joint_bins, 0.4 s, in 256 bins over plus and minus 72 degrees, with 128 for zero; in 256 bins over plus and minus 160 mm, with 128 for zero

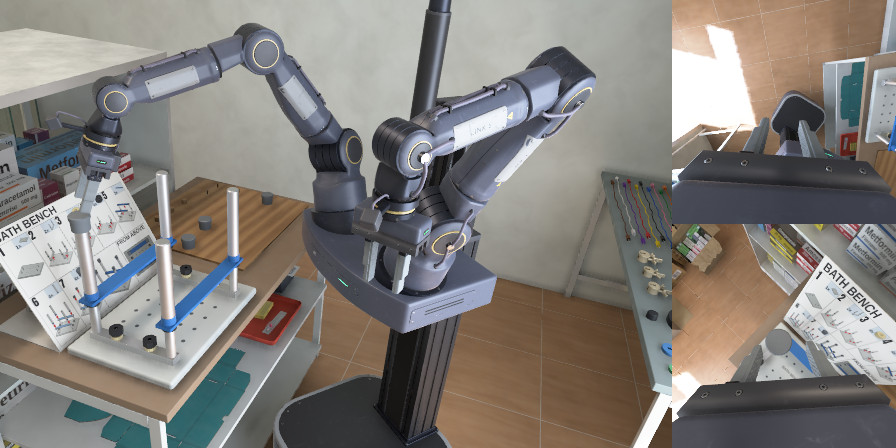R joints -22 44 -31 65 1 54 0, 660 -210 1091, 35 0 -94, -2 -100 0, 62. L joints -15 -12 -22 113 -25 77 25, 296 339 1138, 0 0 -100, 43 -90 0, 42. Torso joints 577. Base. Camera 765 898 1618, -48 -74 -47, -86 51 8

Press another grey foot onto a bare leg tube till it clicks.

134 112 124 145 126 126 125 143 128 128 128 128 128 128 128 97 128 128 128 128
